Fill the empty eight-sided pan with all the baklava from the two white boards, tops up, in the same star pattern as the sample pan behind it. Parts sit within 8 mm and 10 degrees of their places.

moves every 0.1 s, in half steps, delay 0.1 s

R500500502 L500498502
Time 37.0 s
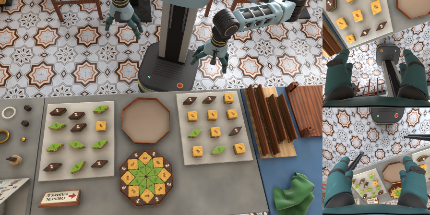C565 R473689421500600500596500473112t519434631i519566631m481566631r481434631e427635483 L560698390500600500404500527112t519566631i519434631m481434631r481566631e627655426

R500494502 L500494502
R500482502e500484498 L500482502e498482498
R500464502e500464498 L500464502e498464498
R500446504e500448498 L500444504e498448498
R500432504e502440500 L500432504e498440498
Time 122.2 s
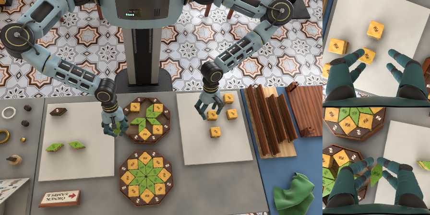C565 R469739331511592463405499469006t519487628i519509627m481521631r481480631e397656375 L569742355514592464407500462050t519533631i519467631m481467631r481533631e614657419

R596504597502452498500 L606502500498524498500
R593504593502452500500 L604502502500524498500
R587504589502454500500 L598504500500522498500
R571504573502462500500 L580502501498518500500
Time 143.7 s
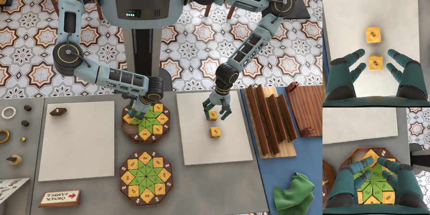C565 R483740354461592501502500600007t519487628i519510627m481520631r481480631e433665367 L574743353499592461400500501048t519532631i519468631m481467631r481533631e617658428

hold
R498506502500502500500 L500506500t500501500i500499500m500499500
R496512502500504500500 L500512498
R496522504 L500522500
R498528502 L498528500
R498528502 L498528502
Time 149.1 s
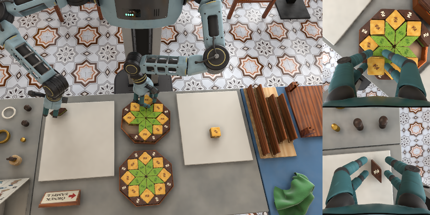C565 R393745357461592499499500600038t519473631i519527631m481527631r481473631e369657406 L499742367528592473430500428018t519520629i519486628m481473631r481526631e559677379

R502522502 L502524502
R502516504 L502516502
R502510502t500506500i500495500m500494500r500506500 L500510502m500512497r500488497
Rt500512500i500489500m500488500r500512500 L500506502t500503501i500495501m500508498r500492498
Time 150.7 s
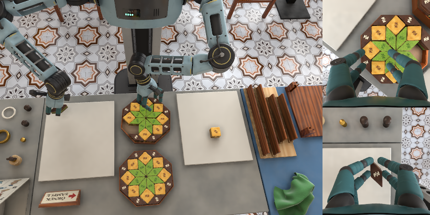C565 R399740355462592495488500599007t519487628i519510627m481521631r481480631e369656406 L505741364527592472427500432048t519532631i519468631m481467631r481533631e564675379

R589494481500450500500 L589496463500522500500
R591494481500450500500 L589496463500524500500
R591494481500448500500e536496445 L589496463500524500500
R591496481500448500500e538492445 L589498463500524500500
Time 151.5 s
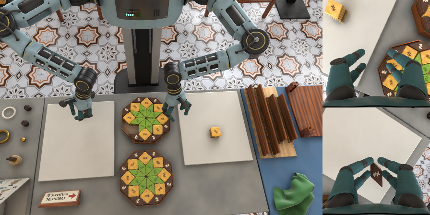C565 R427739348469592476437499578007t519487628i519510627m481521631r481480631e380655389 L533741351518592466412500453048t519532631i519468631m481467631r481533632e591666390

R591500481500450498500 L589500463498524500500
R591500481500448500500 L589502463498524500500
R593500483500448500500 L589502463498524500500
R591500483498448498500 L587502465500524500500
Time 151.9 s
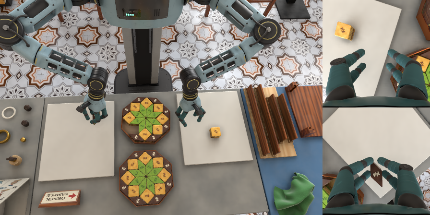C565 R442739344477592468418499557007t519487628i519510627m481521631r481480631e388654382 L547741345513592464406500465048t519532631i519468631m481467631r481533632e601662398

R593500483500450498500 L587504465500522500500
R591502483500450498500 L587504465500522500500
R591502483500450498500 L587504463498522498500
R589504483500450498500e557498470 L587504463498524500500
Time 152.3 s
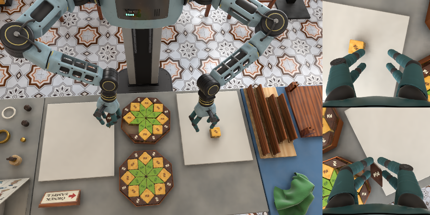C565 R458739341487592464405499532007t519487628i519510627m481521631r481480631e396655376 L561742339508592463403500478048t519532631i519468631m481467631r481533632e607660406

R586502485498452498500 L583504465498522500500e517488527
R570502487498460498500 L567502472498518500500
R552502492498470498500 L549502480498512498500
R528500497 L528500489500508498500
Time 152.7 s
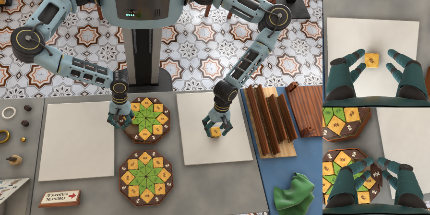C565 R471740338497592461400499507007t519487628i519510627m481521631r481480631e405655371 L574743333504592461401500489048t519532631i519468631m481467631r481533632e610659411

hold
hold
hold
hold
hold
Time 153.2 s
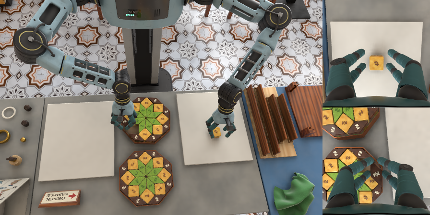C565 R474740338499592461400500502007t519487628i519510627m481521631r481480631e407655370 L576743332503592461400500492048t519532631i519468631m481467631r481533632e611658412

hold
L496498502
R496500500 L494498502
hold
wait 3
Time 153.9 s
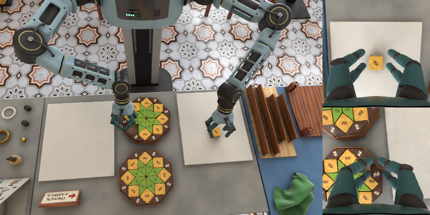C565 R474740338499592461400500502007t519487628i519510627m481521631r481480631e407655370 L576743332503592461400500492048t519532631i519468631m481467631r481533632e611658412

R498504502 L500506500t500501500i500498500m500499500r500501499
R498512500500502500500 L500512500
R498528500 L500522500
R498542500 L500526500
R498544502 L500526500
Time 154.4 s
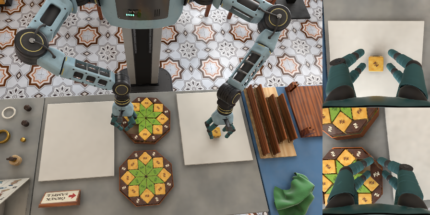C565 R474743337499592461400500503007t519487628i519510627m481521631r481480631e407656370 L576745332503592461400500492050t519533631i519467631m481467631r481533631e610659411

R498540502 L498522502
R498528502500500500500 L498516502
Rr500512496 L498510502t500494500i500506500m500506500r500494500
R498508502t500497501i500504501m500492497r500508497 L498506502t500488500i500512500m500512500r500488500
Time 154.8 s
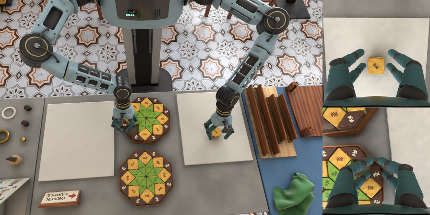C565 R474749337499592461400500503007t519487628i519510627m481521631r481480631e409660370 L576749332503592461400500492050t519533631i519466631m481467631r481533631e609661410

R498504502t500491502i500510502m500499499r500500499 Li500512500
Rt500488502i500515503m500505500r500495500 Lt500498500i500504500m500504500r500496500
Rt500490502i500513503m500505501r500494501 Lt500499499i500505498m500508498r500493498
R498492502m500505501r500495501 L498492502t500497499i500508497m500513497r500488497
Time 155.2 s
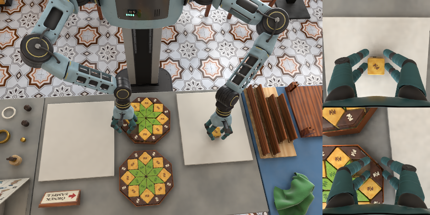C565 R474750337499592461400500503026t519478630i519520630m481523631r481477631e409661370 L576750332503592461400500492031t519524631i519476631m481472631r481528631e609661410

R498484502 L498480502t500495498m500513496
R498470502m500501500r500499500 L500462502r500488497
R498460502 L496450502
R488456504 L476448501500502500500m500512497
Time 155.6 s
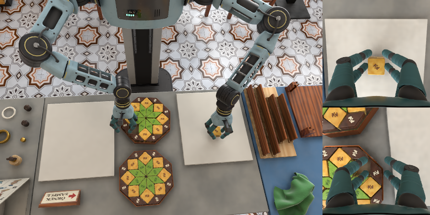C565 R474747337499592461400500503035t519474631i519526631m481526631r481474631e408660370 L576746332503592461400500492019t519519629i519484628m481473631r481527631e610660411

R476458507 L448458502
R458458512 L412468501500504500500e481492465
R444460514 L382480502e466494443
R437460516 L362488505500504500500t500501500
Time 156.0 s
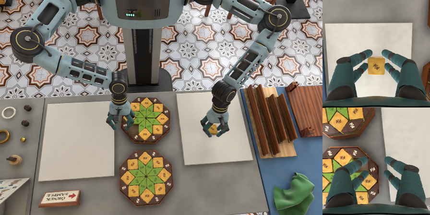C565 R470740338499592461400500503036t519474631i519526631m481526631r481474631e404656372 L567740332503592461400500493019t519519629i519484628m481473631r481527631e609658410

R433460520 L354492505500504500500
R433460520 L352492505
R433460520e438472546 L352494505498504500500
R433464520500498500500 L352496507498506502500
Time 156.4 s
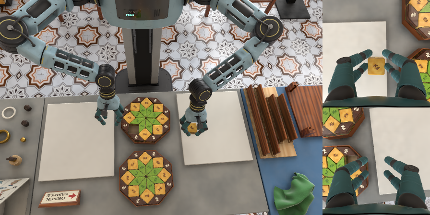C565 R459734341499592461400500503036t519474631i519526631m481526631r481474631e393652378 L544739332502592461400501495020t519520629i519484628m481473631r481527631e601659398

R433464518 L352498507
R435466518 L352500505500506502500e397514432
R435466518 L352500505
R435468518 L352500505500506500500
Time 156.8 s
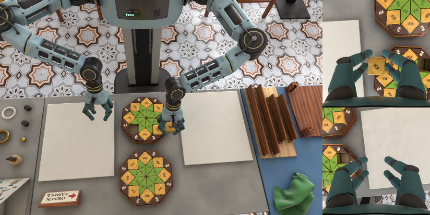C565 R448728344500592461400501502036t519474631i519526631m481526631r481474631e382648387 L520739333501592461400500498020t519520629i519484628m481473631r481527631e587662386

R435468520 L354502507
R437470520 L356502507
R439472520 L362504507498504502500
R451478516 L388502506498504502500
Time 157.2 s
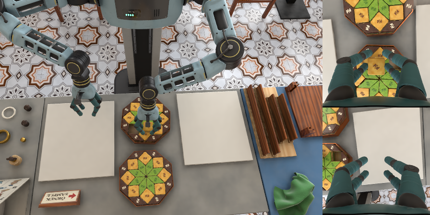C565 R437723347500592461400501502036t519474631i519526631m481526631r481474631e373649399 L496740333501592462400501500020t519520629i519484628m481473631r481527631e568664378

R464484511 L418502505
R482492509 L454500504
hold
hold
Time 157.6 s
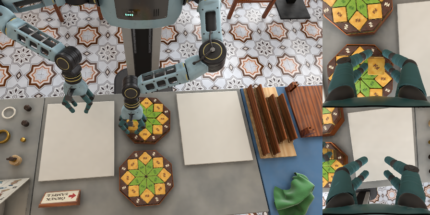C565 R431721348500592461400501502036t519474631i519526631m481526631r481474631e369650408 L483740333500592461400500501020t519520629i519484628m481473631r481527631e554667376

R500498502
L502498502500502500500
hold
hold
